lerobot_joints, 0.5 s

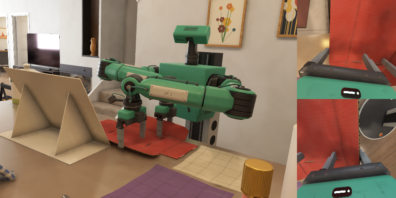R joints 99 -2 -93 98 -83 85 -1, 430 153 934, 2 1 -100, -98 -18 -3, 69. L joints 92 34 -86 90 94 -96 -26, 625 163 948, -5 -1 -100, -99 -13 5, 110. Torso joints 550. Base. Camera 1220 814 1286, -70 -68 -20, -70 71 6
{"right_j1.pos": 98.8, "right_j2.pos": -1.9, "right_j3.pos": -93.1, "right_j4.pos": 98.4, "right_j5.pos": -83.4, "right_j6.pos": 85.0, "right_j7.pos": -0.7, "right_grip.pos": 63, "left_j1.pos": 92.1, "left_j2.pos": 34.3, "left_j3.pos": -85.9, "left_j4.pos": 90.5, "left_j5.pos": 94.3, "left_j6.pos": -96.4, "left_j7.pos": -26.2, "left_grip.pos": 100, "t1.pos": 550.2, "forward.pos": 0.0, "left.pos": 0.0, "turn_left.pos": 0.0}

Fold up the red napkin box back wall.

{"right_j1.pos": 97.7, "right_j2.pos": -2.0, "right_j3.pos": -93.7, "right_j4.pos": 97.4, "right_j5.pos": -82.8, "right_j6.pos": 84.9, "right_j7.pos": -1.7, "right_grip.pos": 64, "left_j1.pos": 92.9, "left_j2.pos": 34.4, "left_j3.pos": -85.2, "left_j4.pos": 90.7, "left_j5.pos": 95.5, "left_j6.pos": -97.9, "left_j7.pos": -25.9, "left_grip.pos": 100, "t1.pos": 549.4, "forward.pos": -0.3, "left.pos": 0.0, "turn_left.pos": 0.0}
